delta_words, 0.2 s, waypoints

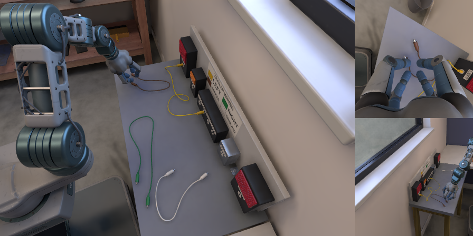R -212 688 684, 27 94 23, 96 -24 -13, 26, tips 0 -23 158, 23 0 157, 0 22 157, -23 0 157. Base. Camera 1556, 0 84 54, 100 0 0

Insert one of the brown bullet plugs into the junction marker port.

R down 2 near 3 tipnear 3 cw 21 tipleft 5 close 1i500500500m500500500 B500500500
